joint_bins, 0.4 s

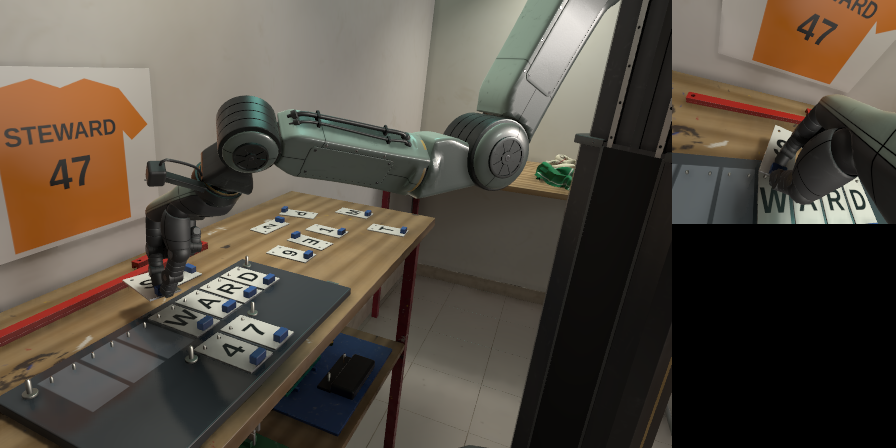R joints -1 19 81 -32 -78 75, 695 -83 75, 19 7 -98, 35 -94 0, 0, tips 19 42 148, 22 68 150, 8 55 76, -13 51 67. Torso joints 787. Base. Camera 689 551 381, -35 -88 -33, -94 35 6

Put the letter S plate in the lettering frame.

102 144 103 138 149 107 0 128 128 128 128 128 128 128 128 128 128 128 128 128 128 128 128
